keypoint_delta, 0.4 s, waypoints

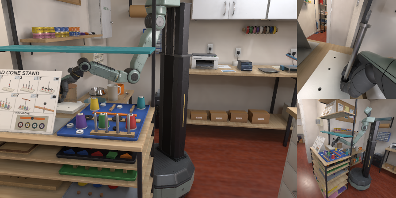R -548 425 1316, -15 93 -34, -92 0 39, 17, tips 19 39 148, 31 75 150, 8 74 149, -14 50 69. Base. Camera 1327, 0 31 95, 100 0 0

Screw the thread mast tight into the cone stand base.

R520500482441500528484501536t503515496i498489496m500492497r500501498 B500500500
